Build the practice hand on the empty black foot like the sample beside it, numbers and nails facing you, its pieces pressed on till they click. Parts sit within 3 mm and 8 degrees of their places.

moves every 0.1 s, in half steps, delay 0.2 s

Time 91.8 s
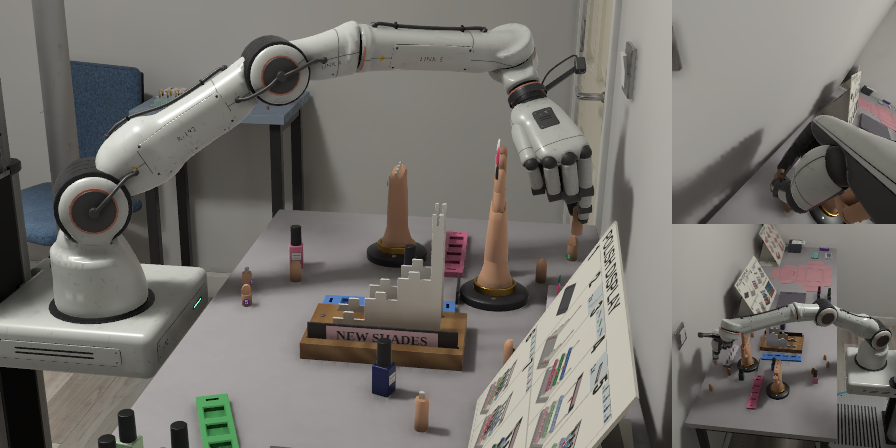C519 R602621621525597505521500402004t522548676i522584678m509564589r485561579l469559572e474563620

R453444526500448500500
R449454528500442498500
R447460529502440498500
R445464529502438500500
R445468529502438500500
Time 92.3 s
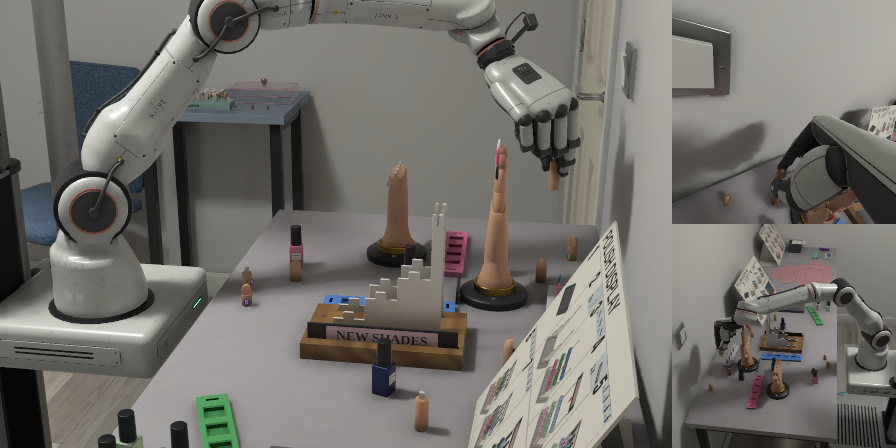C519 R589607629520597516565499424004t522548676i522583678m509564589r485561579l469559572e451540613

R445474527502438500500
R445478525502438500500
R447482525502440500500
R449484522502440500500
R451488522502442500500
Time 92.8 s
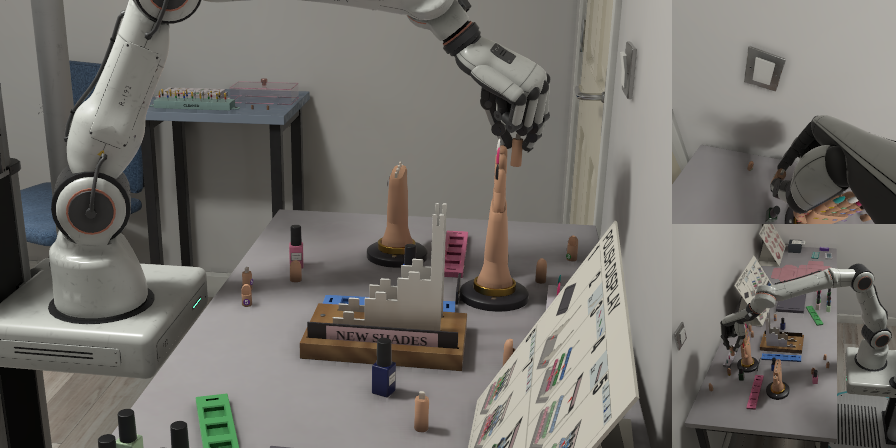C519 R576601637509597523594500466004t522548676i522584678m509564589r485561579l469559572e435532606

R451490520502442500500
R449492520502442502500
R449494520502440502500
R447496521502438502500
R447498521502438502500
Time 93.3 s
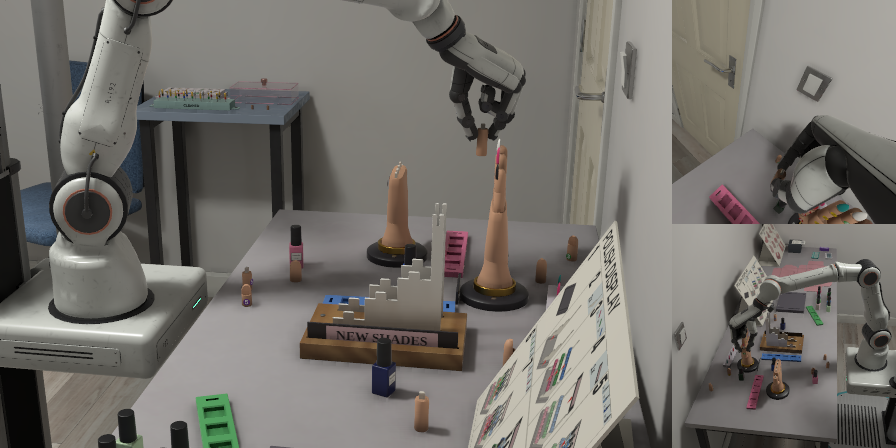C519 R562599643495597524598500519004t522548676i522583678m509564589r485561579l469559572e431530603

R445498521502438502500
R445500519502438504500
R445504519502438504500
R447504517502438504500
R445504517502438504500
